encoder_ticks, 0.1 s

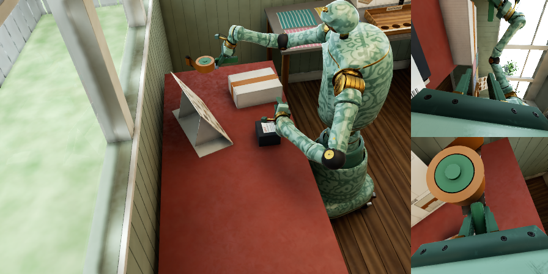R joints 68 25 -33 74 71 -102 45, 703 -260 180, 53 8 -84, 14 -99 0, 22. L joints 28 63 -48 127 147 -32 -2, 367 90 165, 15 -98 -11, -19 -13 97, 36. Torso joints 293. Base. Camera 398 1533 1353, 18 -70 -70, -98 -14 -11
2825,2337,1672,2886,2851,886,2561,22,2367,2769,1499,3491,3725,1686,2024,36,293,0,0,2048

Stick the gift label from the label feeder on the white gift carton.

2822,2341,1674,2896,2850,889,2563,12,2184,2786,1664,3474,3854,1596,1979,34,293,0,0,2048
